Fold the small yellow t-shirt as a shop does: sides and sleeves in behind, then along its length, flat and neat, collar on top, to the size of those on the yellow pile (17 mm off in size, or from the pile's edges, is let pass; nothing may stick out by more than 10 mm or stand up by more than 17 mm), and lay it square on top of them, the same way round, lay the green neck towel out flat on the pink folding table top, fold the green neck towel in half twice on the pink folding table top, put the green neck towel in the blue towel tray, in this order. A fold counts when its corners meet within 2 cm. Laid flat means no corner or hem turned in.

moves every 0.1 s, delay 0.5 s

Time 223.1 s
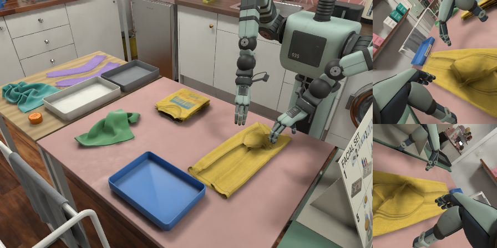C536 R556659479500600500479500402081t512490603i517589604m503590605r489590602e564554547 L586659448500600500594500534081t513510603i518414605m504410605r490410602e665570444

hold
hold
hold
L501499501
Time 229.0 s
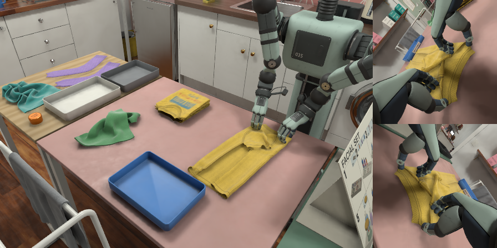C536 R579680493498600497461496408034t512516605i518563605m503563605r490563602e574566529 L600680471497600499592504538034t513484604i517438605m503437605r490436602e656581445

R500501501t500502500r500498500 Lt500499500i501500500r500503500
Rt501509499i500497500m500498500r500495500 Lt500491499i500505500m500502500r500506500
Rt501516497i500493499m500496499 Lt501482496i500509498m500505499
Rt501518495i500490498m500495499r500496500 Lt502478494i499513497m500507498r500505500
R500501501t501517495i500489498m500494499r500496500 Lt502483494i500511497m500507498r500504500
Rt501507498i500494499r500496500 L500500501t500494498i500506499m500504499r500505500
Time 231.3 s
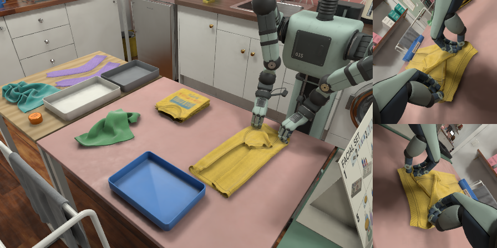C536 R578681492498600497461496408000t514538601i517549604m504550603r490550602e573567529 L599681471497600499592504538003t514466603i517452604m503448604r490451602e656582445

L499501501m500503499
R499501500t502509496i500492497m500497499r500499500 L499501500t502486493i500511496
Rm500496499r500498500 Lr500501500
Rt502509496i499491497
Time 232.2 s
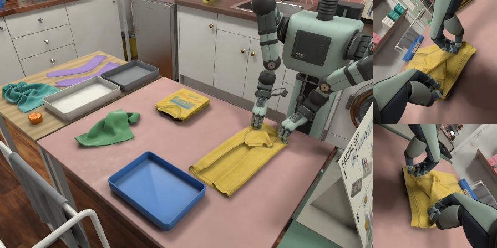C536 R578681492498600497461496408000t513542600i517546604m503548604r490545602e573567529 L599681470497600499592504538000t514463602i518452604m503453603r490455602e656582445

R501495501r500499500 L500495501t501485493
R501492501500500499500 L500492501501500499500i499512496m501503500r500501500
R501490502501500499500 L501490502i498513495m501503499
R501489502r500499500 L501488502500500499500
R501489502501500500500 L501488502t501485493m500504499r500501500
R501489501 L500489502500500499500
R501490501501500499500 L501490502
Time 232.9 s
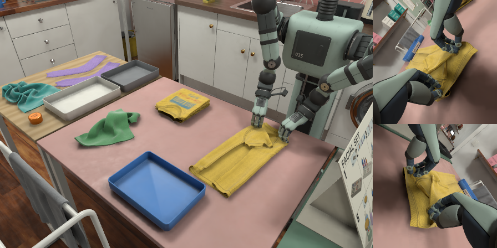C536 R578680492498600497461496408000t513543601i518547604m504548604r490545602e574566530 L599680470497600499592503538000t514462602i518451605m503452603r490455602e656581446

R501491501 L501490501500500499500i500514495
R501492501 L501492501m500504498
R501495501
L500498502t502484492r500501500
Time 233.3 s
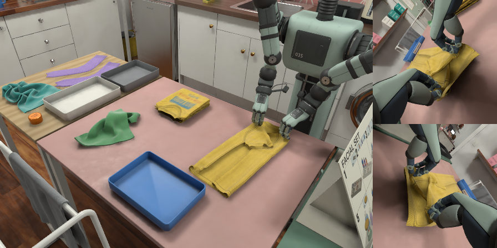C536 R578675492499600498461498408000t513543601i519546604m504548604r490544602e574561533 L599675471498600500592502538000t513462602i517451605m504453604r490456602e657576447

hold
hold
R500495501 L500495501
R500490502 L500490501
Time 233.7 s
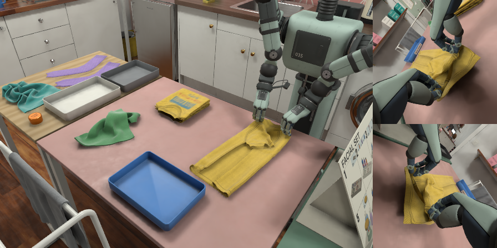C536 R579671492500600499461499408000t513543601i519546604m504548604r490543602e575558535 L600671471500600500592500538000t513462602i517451605m503453604r490456602e658572449

R501487502 L501487501
R501486502 L501486502
R501484501 L501485502
R501484501 L501484502e509492503
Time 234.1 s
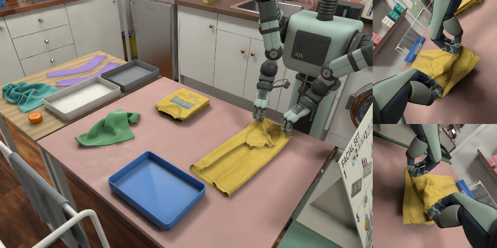C536 R579671492500600500461500408000t513543601i519546604m504548604r490543602e575558536 L599671471500600500592500538000t513463602i517452605m503453604r490457602e658572449

R501483502 L501483501
R502482502 L502482502
R502482502 L502482502
R502482503 L502482503
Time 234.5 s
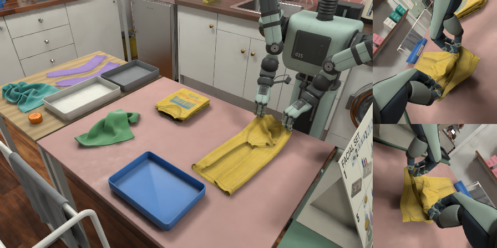C536 R579664492500600499461499408000t513543601i519546604m504548604r490543602e576552541 L600664471500600500592500538000t513463602i517452605m503453604r490457602e661566451

R502482503 L502482503
R502482503 L502482503
R503482504 L503482504
R504483505 L504483505
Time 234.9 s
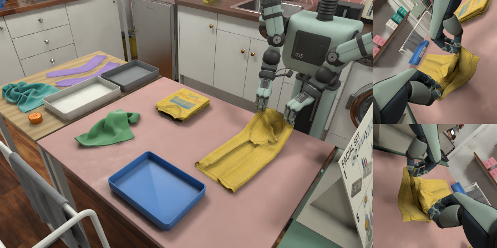C536 R579657493500600499461499408000t513543600i519547604m504548604r490543602e578547547 L600657472500600500592500538000t513463602i517452605m503453604r490457602e665562453

R505483506 L505484505
R505484506 L505485506
R505486506e500495513 L505486506
R505488505e496497511 L505487505
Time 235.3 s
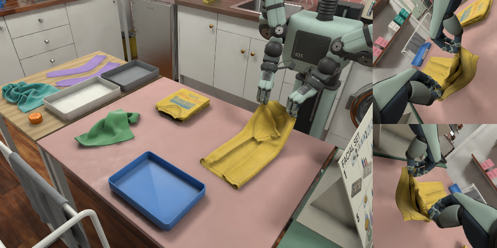C536 R580650494500600499461499408000t513543601i519546604m504548604r490543602e580543552 L601650473499600500592500538000t513463602i517452605m503453604r490457602e669558456

R505489505e495498510 L505488505
R504490505e495498509 L504490504
R502494503e497499505 L502494503
Re499501501
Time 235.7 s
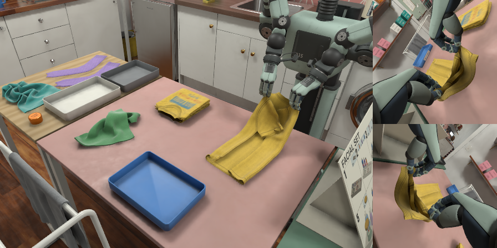C536 R582642496500600499461499408000t513543601i519546604m504548604r490543602e582538561 L603643475499600500592500538000t513463602i517452605m503453604r490457602e675552460

hold
hold
hold
R501499502
